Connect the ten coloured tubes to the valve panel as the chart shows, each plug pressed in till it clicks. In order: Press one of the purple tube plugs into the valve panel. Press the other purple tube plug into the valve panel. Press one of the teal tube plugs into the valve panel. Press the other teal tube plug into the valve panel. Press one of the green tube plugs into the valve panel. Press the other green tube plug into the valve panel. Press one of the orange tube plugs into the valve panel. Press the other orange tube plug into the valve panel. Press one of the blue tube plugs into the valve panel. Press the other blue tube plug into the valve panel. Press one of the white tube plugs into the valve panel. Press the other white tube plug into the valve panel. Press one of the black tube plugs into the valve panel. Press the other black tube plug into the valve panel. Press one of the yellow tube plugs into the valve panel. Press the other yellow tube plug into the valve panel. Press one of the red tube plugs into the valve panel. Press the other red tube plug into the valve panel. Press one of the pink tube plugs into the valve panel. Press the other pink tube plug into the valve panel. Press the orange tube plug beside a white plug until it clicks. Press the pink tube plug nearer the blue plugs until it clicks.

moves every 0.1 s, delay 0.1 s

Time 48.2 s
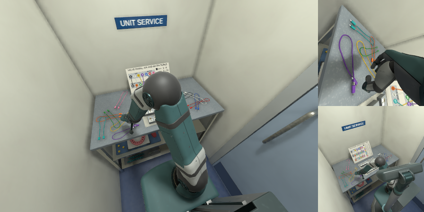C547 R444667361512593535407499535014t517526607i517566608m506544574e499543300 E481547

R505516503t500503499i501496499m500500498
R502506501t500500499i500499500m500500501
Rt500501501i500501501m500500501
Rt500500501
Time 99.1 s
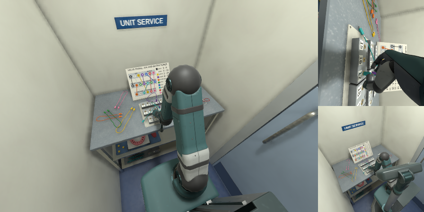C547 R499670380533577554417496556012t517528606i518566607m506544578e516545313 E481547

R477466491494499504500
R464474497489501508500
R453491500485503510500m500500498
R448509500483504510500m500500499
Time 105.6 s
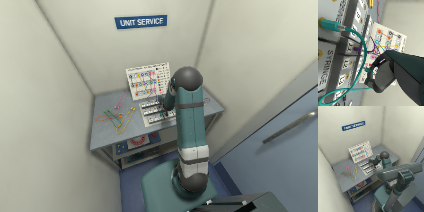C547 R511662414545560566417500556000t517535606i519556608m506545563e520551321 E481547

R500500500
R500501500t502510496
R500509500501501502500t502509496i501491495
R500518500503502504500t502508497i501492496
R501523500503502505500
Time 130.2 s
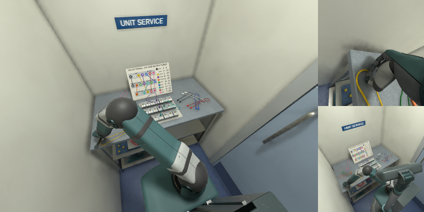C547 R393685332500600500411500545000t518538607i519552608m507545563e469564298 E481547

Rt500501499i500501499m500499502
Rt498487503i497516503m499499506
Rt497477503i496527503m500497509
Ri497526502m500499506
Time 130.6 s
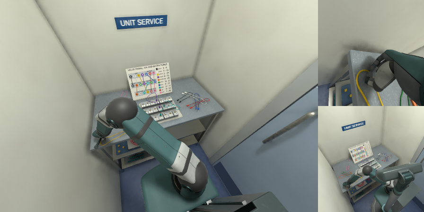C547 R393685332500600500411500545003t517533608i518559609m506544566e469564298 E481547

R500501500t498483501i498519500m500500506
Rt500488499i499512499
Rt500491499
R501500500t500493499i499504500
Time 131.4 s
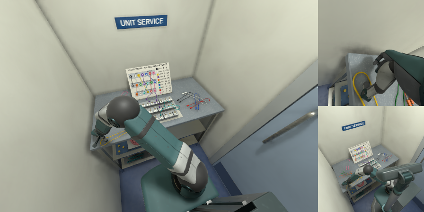C547 R392679332500600500411500545041t515508609i515584610m506543574e471561297 E481547

R500468500t500504500
R501476500t500502500i500498500
R500487500
R500495500
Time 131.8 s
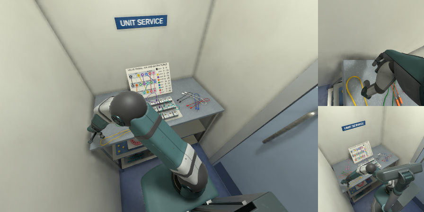C547 R392667332499600500411500545034t515513609i515580611m506543574e477554294 E481547

hold
hold
R506494506500502500500t501505497i501494497
R514488514499505500500t502512497i502488497
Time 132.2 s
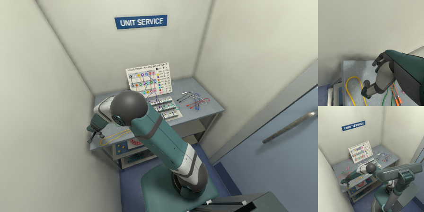C547 R393666333500600500411500545034t515513609i515580611m506543574e478554294 E481547

R526489525498510501500t502512497
R535494534497513502500t502511499i501494499
R541499540497515502500t501507500i500495500
R543500541497516502500t500496500i500499499
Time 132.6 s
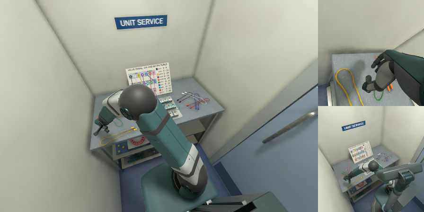C547 R404663343498600497419500558015t517526606i517569608m506543574e484550296 E481547

R544502542497517502500t499495500i500496499m500500498
R542505541498516503500t500499500i500497500m500500501
R536518535498513502500m500500501
R527530526499510501500t501504500
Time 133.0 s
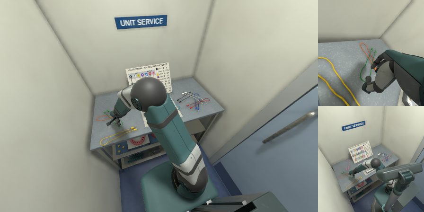C547 R420664360492600494434499576015t517524607i517565607m506543573e490548302 E481547

R516532515499506500500t500501500
R507525506500502500500t500503499i500497499m500500499
R502513502t500503500i500500499m500501500
R501505501t500502499i500498499m500500499
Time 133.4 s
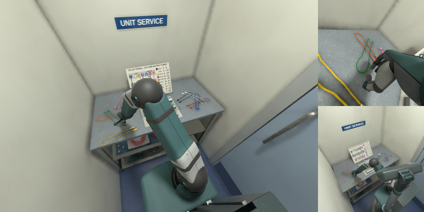C547 R425676364492599493440500580011t517528606i518563607m506543574e488554309 E481547

Rt501501500i500501500m500500501
Ri500501501
R499501500
R494505497500499500500
R488510494500497500500
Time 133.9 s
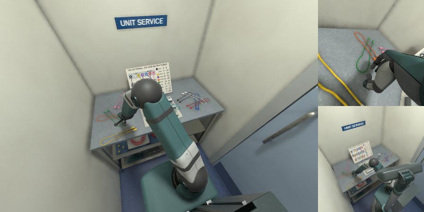C547 R425676365492599494440500580010t518529606i518564608m506543575e488554309 E481547

R485514492500497500500
R486516493500497500500
R492516496
R497514498
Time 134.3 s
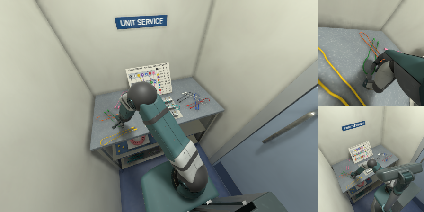C547 R420682362492599493437500577010t518529606i518565608m506543575e483558311 E481547

R499508499
hold
R500501500
Rt499505500i500495500
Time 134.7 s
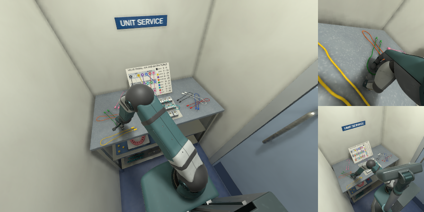C547 R419686362492599493436500577010t518529606i518564608m506543575e481561312 E481547

hold
Rt500504500
Rt500502500i500495500
Ri500495500
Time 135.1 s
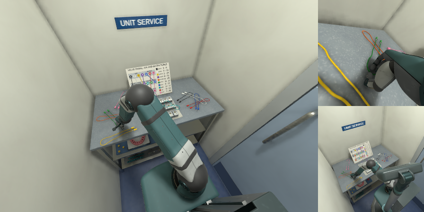C547 R419686362492599493436500577003t517534606i518560608m506543575e481561312 E481547

Rt500502500
Rt500502500i500495500
Rt500503500i500496500
Rt500503500i500496500
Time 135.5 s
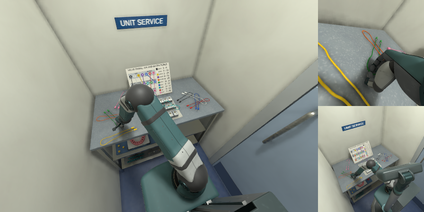C547 R419686362492599493436500577000t517536606i519554608m506543575e481561312 E481547

Rt500503500i500496500
Rt500503500i500496499
Rt500504500i500496499
Ri501495499
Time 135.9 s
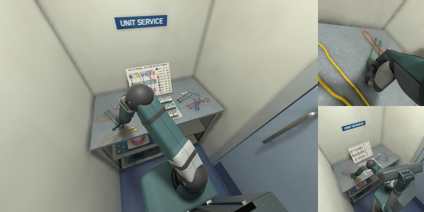C547 R419686362492599493436500577000t517538607i519552608m506543575e481561312 E481547

Rt500501499i500498499
Rt501504497i501496497m500500498
Rt501507496i501493495m500500497
Rt501508496
Rm500500497
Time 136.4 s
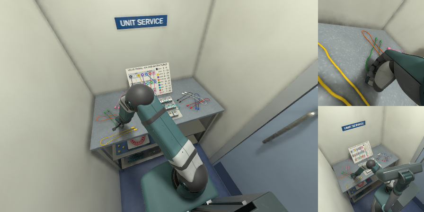C547 R419686362492599493436500577000t517538606i519551608m507543573e481561312 E481547

Rm500500497
Rm500500497
Rm500500497
R500499500m500500497
R500489499m500500497
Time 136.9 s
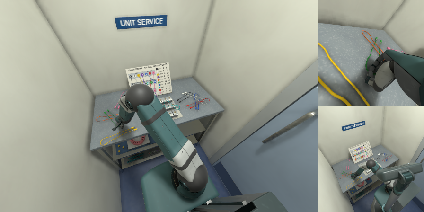C547 R419686362492599493436500577000t517538606i519551608m507543568e481561312 E481547

R501477498m500500497
R504467496m500500497
R508462493t501506497
R510460491500500500500t501504498i501496498m500501498
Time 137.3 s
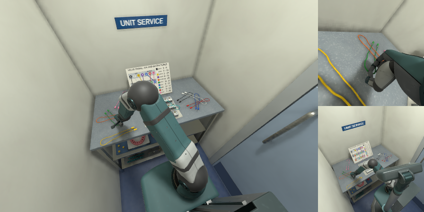C547 R421676361492599493436500577000t517538606i519551608m507543565e485556308 E481547

R511460490m500501500
R511460490i501495497
R510459490t501505498m500501500
R509459491t501506497i501494496
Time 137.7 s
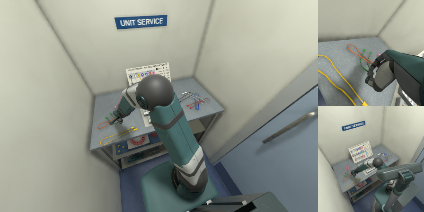C547 R425659356492599494436500577000t518538607i519551608m507544564e495545299 E481547

R508458492t501507497i501493496
R508456493t501507496m500500499
R507453493
R505451494
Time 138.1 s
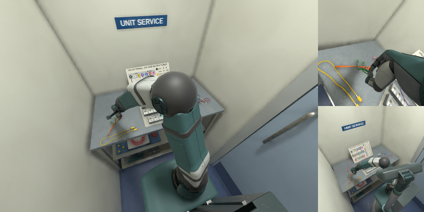C547 R429641353492599493436500577000t517538607i519551608m507545563e506538290 E481547

R504450496t501506497i501494496
R504451496t501507496
R504450496t501505498i501495497
R504451496t501504498i501496498m500500501
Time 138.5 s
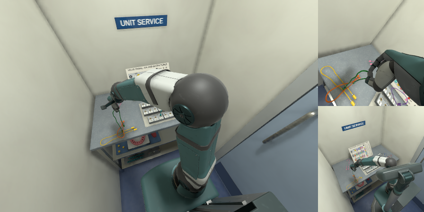C547 R431620351492599493436500577000t517538607i519551608m507545563e515534281 E481547

R503452497i501496497m500500502
R503461497i501495497
R502471498i501496497
R501484499
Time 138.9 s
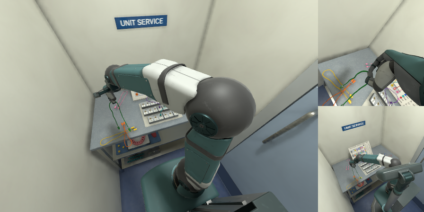C547 R432602350492599493436500577000t517538607i519551608m507545564e521532275 E481547

Rm500499501
hold
hold
hold
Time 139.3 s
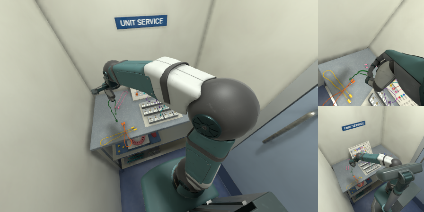C547 R432599350492599493436500577000t518538607i520551608m507544565e522532275 E481547

hold
hold
hold
hold
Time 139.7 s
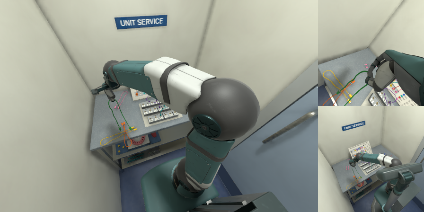C547 R432599350492599493436500577000t518538607i520551608m507544565e522532275 E481547

hold
hold
hold
hold
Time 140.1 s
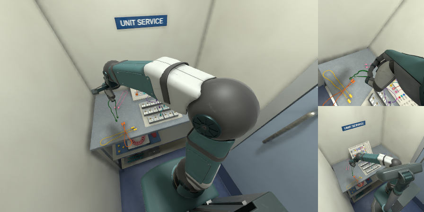C547 R432599350492599493436500577000t518538607i520551608m507544565e522532275 E481547

hold
hold
hold
hold
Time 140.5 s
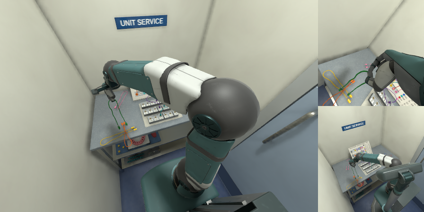C547 R432599350492599493436500577000t518538607i520551608m507544565e522532275 E481547

hold
hold
hold
hold
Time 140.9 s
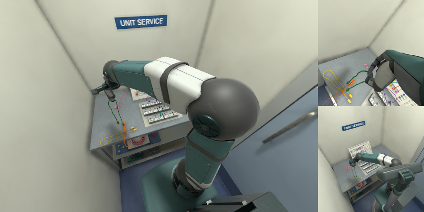C547 R432599350492599493436500577000t518538607i520551608m507544565e522532275 E481547

hold
hold
hold
hold
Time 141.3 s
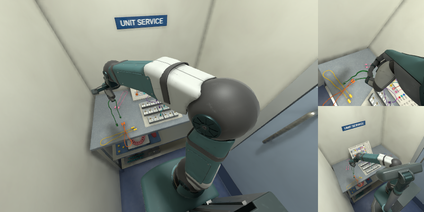C547 R432599350492599493436500577000t518538607i520551608m507544565e522532275 E481547

hold
hold
hold
hold
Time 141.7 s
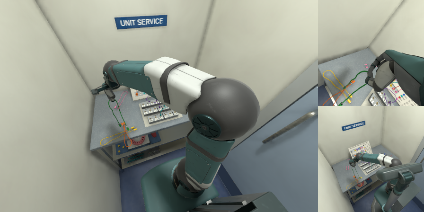C547 R432599350492599493436500577000t518538607i520551608m507544565e522532275 E481547

hold
hold
hold
hold
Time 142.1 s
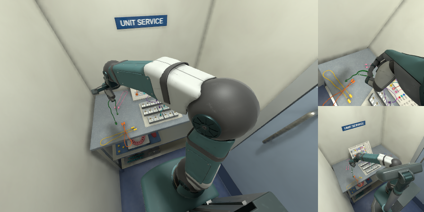C547 R432599350492599493436500577000t518538607i520551608m507544565e522532275 E481547

hold
hold
hold
hold
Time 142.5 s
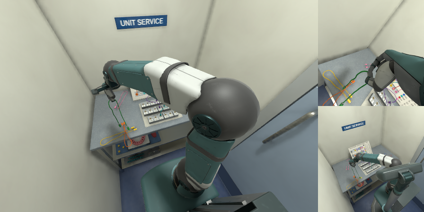C547 R432599350492599493436500577000t518538607i520551608m507544565e522532275 E481547

hold
hold
hold
hold
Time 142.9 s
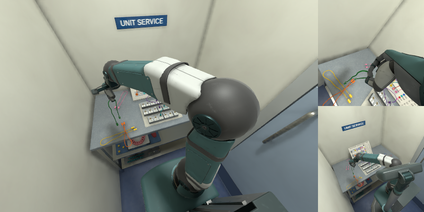C547 R432599350492599493436500577000t518538607i520551608m507544565e522532275 E481547

hold
hold
hold
hold
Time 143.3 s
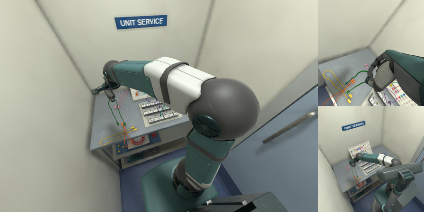C547 R432599350492599493436500577000t518538607i520551608m507544565e522532275 E481547

hold
hold
hold
hold
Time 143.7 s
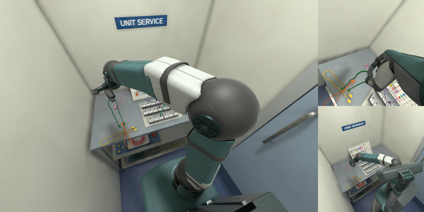C547 R432599350492599493436500577000t518538607i520551608m507544565e522532275 E481547

hold
hold
hold
hold
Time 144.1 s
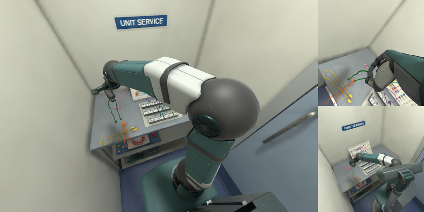C547 R432599350492599493436500577000t518538607i520551608m507544565e522532275 E481547

hold
hold
hold
hold
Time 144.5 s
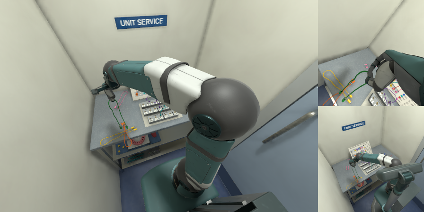C547 R432599350492599493436500577000t518538607i520551608m507544565e522532275 E481547

hold
hold
hold
hold
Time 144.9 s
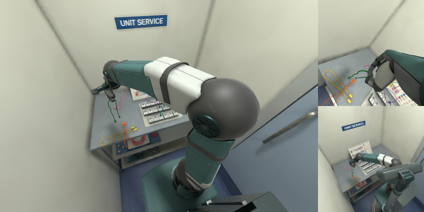C547 R432599350492599493436500577000t518538607i520551608m507544565e522532275 E481547

hold
hold
hold
hold
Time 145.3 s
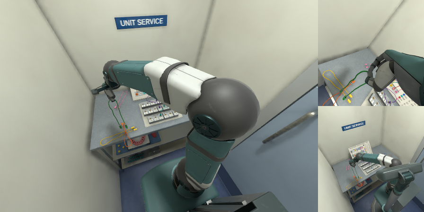C547 R432599350492599493436500577000t518538607i520551608m507544565e522532275 E481547

hold
hold
hold
hold
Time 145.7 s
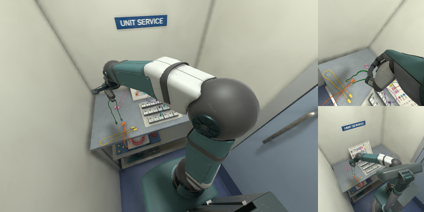C547 R432599350492599493436500577000t518538607i520551608m507544565e522532275 E481547

hold
hold
hold
hold
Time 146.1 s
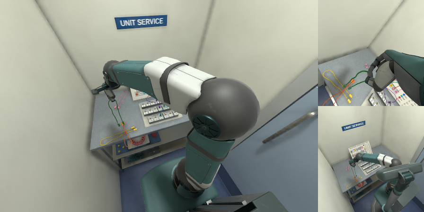C547 R432599350492599493436500577000t518538607i520551608m507544565e522532275 E481547

hold
hold
hold
hold
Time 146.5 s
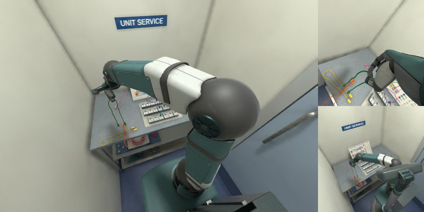C547 R432599350492599493436500577000t518538607i520551608m507544565e522532275 E481547

hold
hold
hold
hold
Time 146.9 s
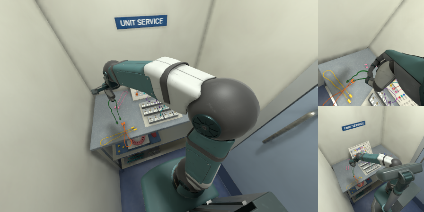C547 R432599350492599493436500577000t518538607i520551608m507544565e522532275 E481547

hold
hold
hold
hold
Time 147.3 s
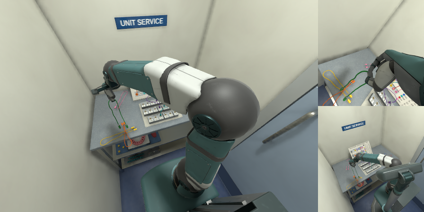C547 R432599350492599493436500577000t518538607i520551608m507544565e522532275 E481547

hold
hold
hold
hold
